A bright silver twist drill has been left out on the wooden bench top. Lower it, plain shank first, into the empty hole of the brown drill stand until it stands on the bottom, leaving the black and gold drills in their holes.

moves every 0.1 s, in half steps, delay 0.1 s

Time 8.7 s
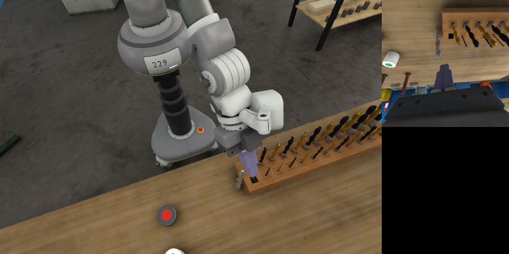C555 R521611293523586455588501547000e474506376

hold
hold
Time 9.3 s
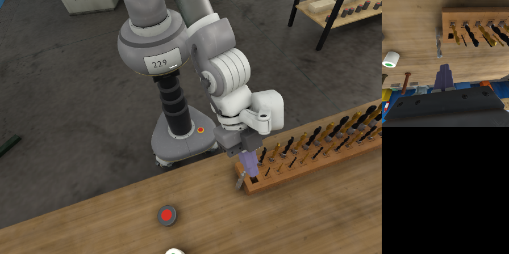C555 R521611293523586455588500547000e474506375

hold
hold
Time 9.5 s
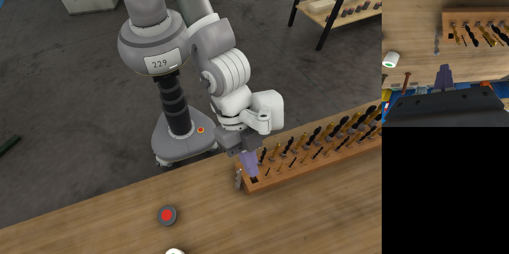C555 R521611293523586455588500547000e474506375

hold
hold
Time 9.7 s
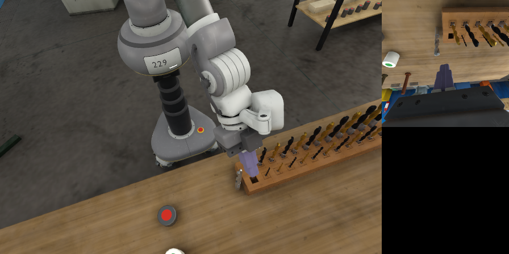C555 R521611293523586455588500547000e474506375

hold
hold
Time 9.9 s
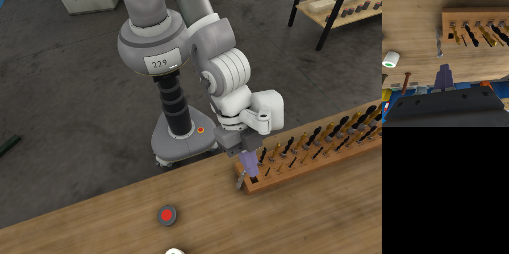C555 R521611293523586455588500547000e474506375

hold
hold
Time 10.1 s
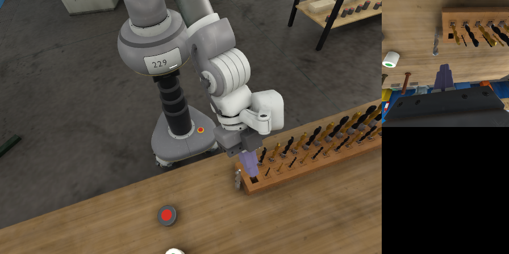C555 R521611293523586455588500547000e474506375

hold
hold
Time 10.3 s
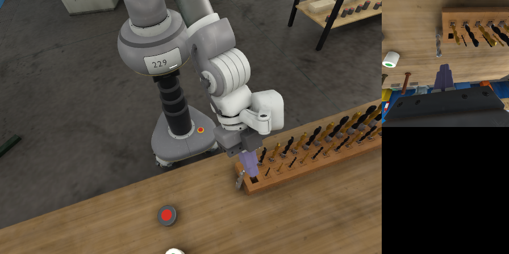C555 R521611293523586455588500547000e474506375

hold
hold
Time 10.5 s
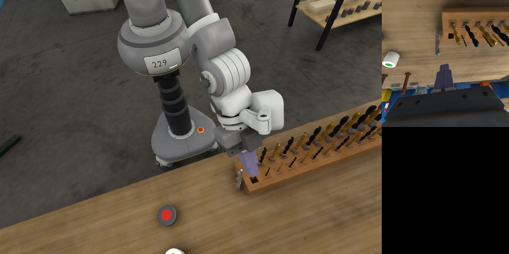C555 R521611293523586455588500547000e474506375

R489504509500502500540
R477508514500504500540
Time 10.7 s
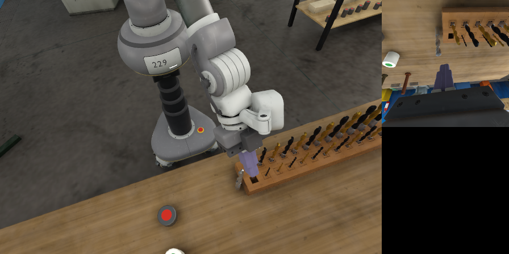C555 R521611293523586455588500547000e474506375

R469510518500506500540
R471510518500504500540
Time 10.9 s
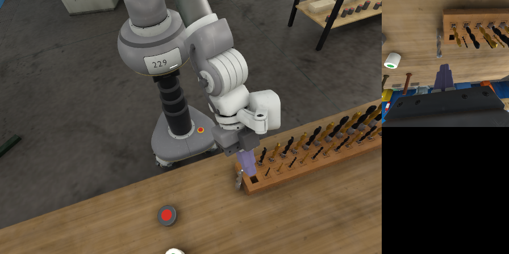C555 R518612294523586455589500546019e474505376

R479506513500504500528
hold
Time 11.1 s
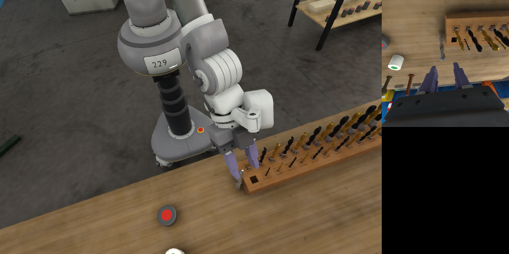C555 R516612295522586454589500545047e473504377

hold
hold
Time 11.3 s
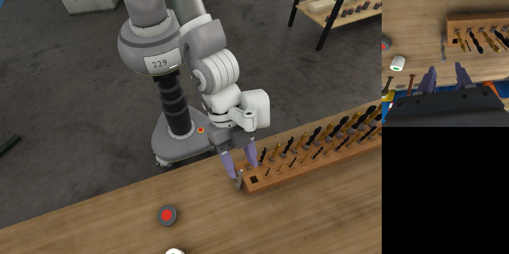C555 R516612296522586454590500544047e473504377

hold
hold
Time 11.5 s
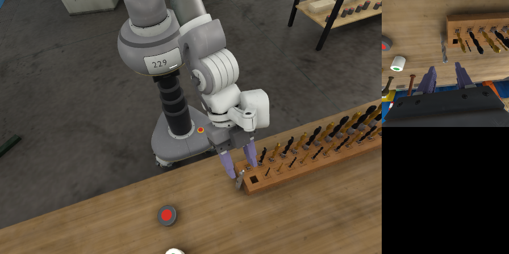C555 R516612296522586454590500544047e473504377

hold
hold
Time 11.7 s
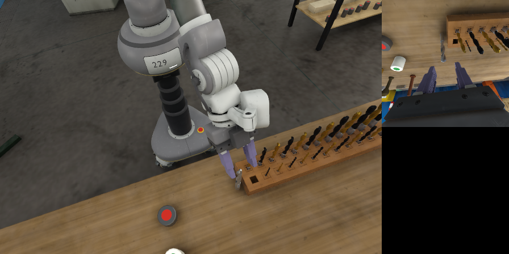C555 R516612296522586454590500544047e474504377

R496514506500500500503
R495530510500500500490
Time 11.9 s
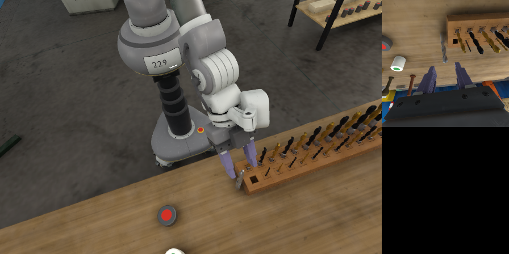C555 R516612296522586454590500544047e474504377

R498552502
R507564487500500500485
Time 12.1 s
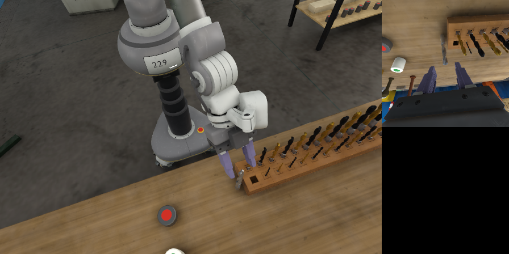C555 R515616297522586454590500544042e474505376

R511562477
R511552477
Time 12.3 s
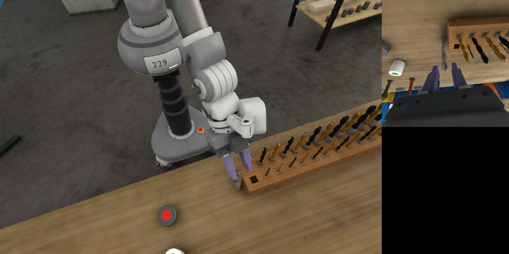C555 R516621295522586455590500544032e476509374

R507532484
hold
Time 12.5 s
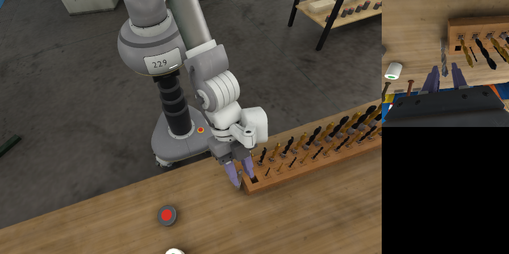C555 R517624294522586455590500544032e476511373

R502506498
R500502500500500500468
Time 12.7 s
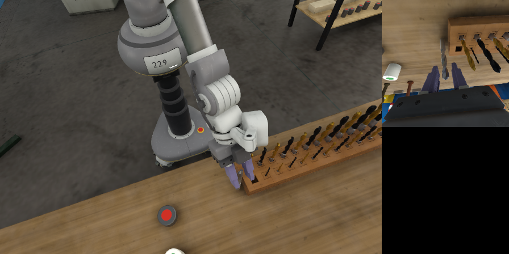C555 R517625293522586455590500544032e477514372

hold
hold
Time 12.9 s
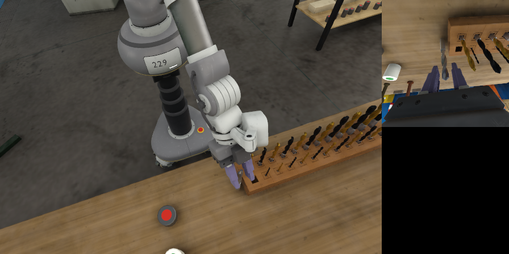C555 R517625293522586455590500544032e477514372

hold
hold
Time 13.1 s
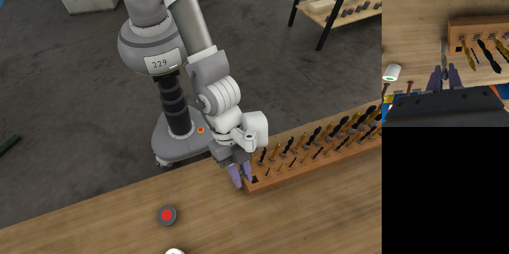C555 R517625293522586455590500544013e477514372

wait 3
R500478500
R500456500
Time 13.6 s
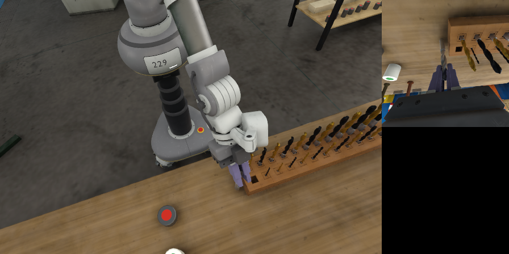C555 R517625293522586455590500544012e477514372

R502426500
R506410502500498500500
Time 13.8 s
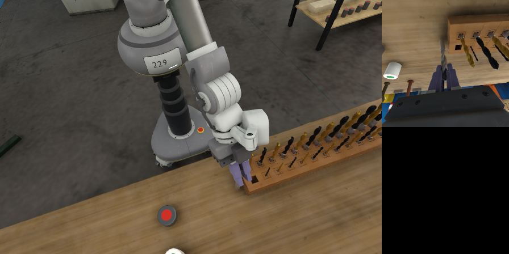C555 R517621293522586454590500544012e476511373

R518422499500496500500
R528446498500494500500
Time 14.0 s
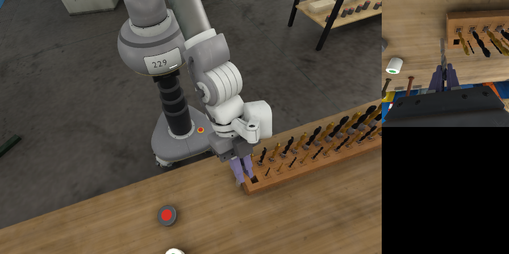C555 R518614293522586455590500544012e474507375

R526472496500494500500
hold
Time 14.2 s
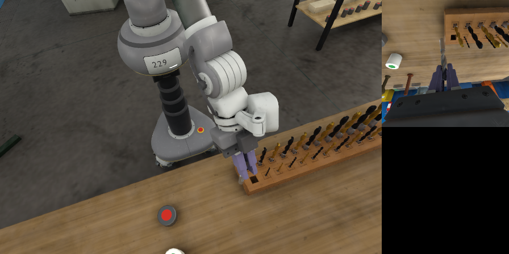C555 R520611293523586455589500546012e474506376

hold
R502498500
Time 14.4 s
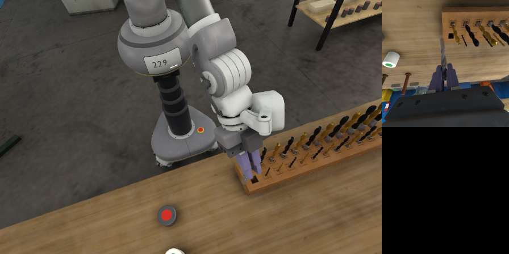C555 R521611293523586455588500547012e474506375

hold
hold
R514500507
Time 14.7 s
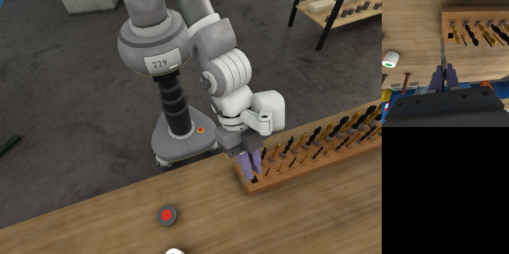C555 R521611292523586455588500547012e474506375

R527500512
R537502516
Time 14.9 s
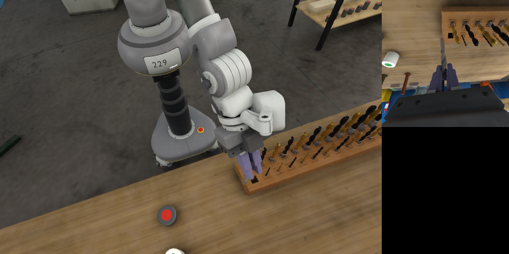C555 R521611293523586455588500547012e474506375

R539506517
R531510514
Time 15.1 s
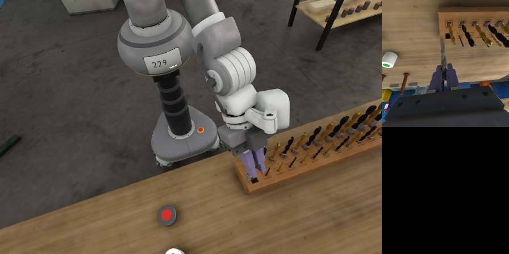C555 R525611294523586455588500547012e478507377

R521512511
R510516505
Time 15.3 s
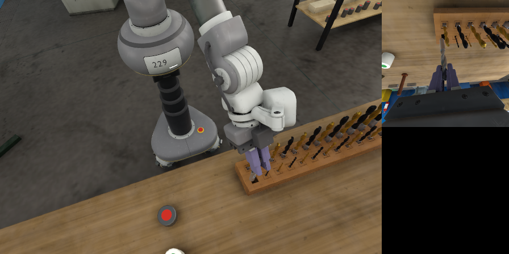C555 R527612295523586455588500547012e480507377

R504518502
R502522502
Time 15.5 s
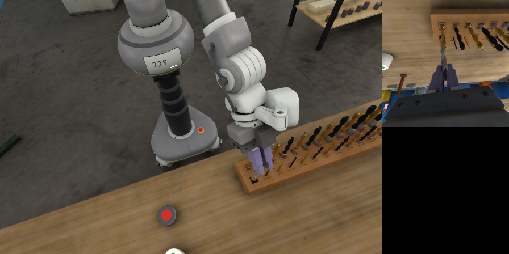C555 R528613295523586455588500547012e480508377

R502524502
R500530502
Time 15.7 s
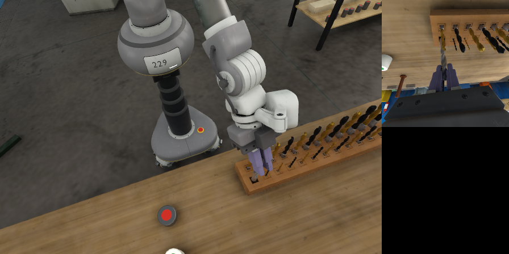C555 R528615295523586455588500547012e481509376

R500534500
R500536500
